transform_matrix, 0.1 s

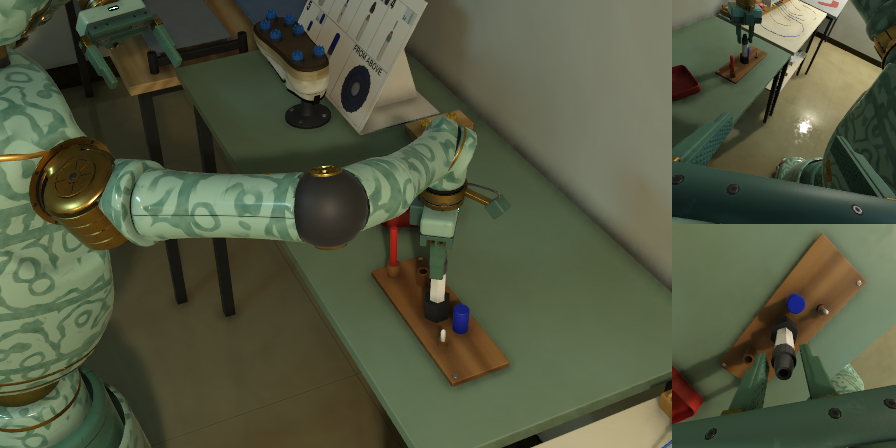R 516 -453 119, 0 0 -100, -83 -56 0, 36. L 354 51 325, -6 -83 -55, -100 4 5, 110. Camera -307 -1134 1027, 53 58 -62, 73 -69 -3
right matrix: 0.557 -0.830 0.001 0.516 -0.830 -0.557 0.004 -0.453 -0.003 -0.004 -1.000 0.119; gripper: 0.036
left matrix: 0.023 -0.998 -0.061 0.354 -0.552 0.038 -0.833 0.051 0.833 0.053 -0.550 0.325; gripper: 0.110

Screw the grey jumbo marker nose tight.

right matrix: 0.883 -0.469 0.001 0.516 -0.469 -0.883 0.002 -0.453 0.000 -0.002 -1.000 0.119
left matrix: 0.022 -0.998 -0.060 0.353 -0.552 0.038 -0.833 0.051 0.833 0.052 -0.550 0.325
